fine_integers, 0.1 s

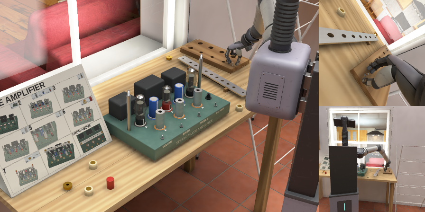R 330 -615 42, 0 1 -100, 98 -17 0, 22, tips 13 21 105, 20 55 106, 5 56 105, -8 34 55. Base. Camera -132 1366 1080, 32 -78 -54, -92 -39 2
33007,-61520,4199,-24033,-20181,-65,2195,1288,2091,10462,2017,5525,10557,487,5567,10523,-809,3375,5517,0,0,0

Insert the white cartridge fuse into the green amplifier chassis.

32950,-61553,3741,-24091,-20223,-24,1251,1288,2590,10462,2018,4925,10558,487,5069,10523,-813,3415,5470,3,1,0
